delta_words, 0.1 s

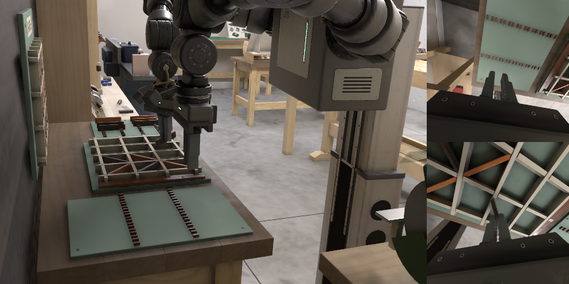R -123 377 1231, 4 100 8, -85 -1 53, 6. L -33 301 825, 0 100 0, -33 0 95, 15. Camera 437, 1 30 95, 100 -4 0

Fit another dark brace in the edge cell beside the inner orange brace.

R right 13 down 3 near 41 ccw 5 close 6 L right 0
